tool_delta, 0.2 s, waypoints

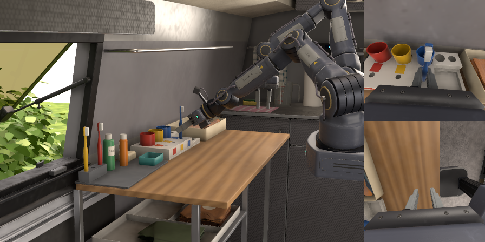R 330 258 1984, 0 100 0, 94 0 -35, 30. L -5 334 1864, -77 57 29, 35 0 94, 11. Base. Camera 1239, 0 16 99, 100 0 0

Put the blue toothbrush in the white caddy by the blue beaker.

R500500500500500500500 L500499500500500500515 B500500500
